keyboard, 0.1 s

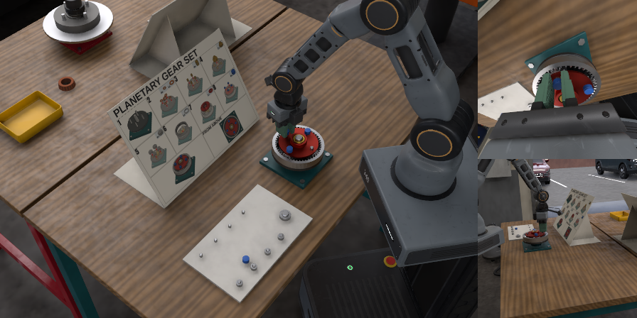R 129 1090 1052, 0 100 0, 81 0 59, 16. Base. Camera 1189, 0 76 65, 100 0 0

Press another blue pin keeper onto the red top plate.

> f3 x8
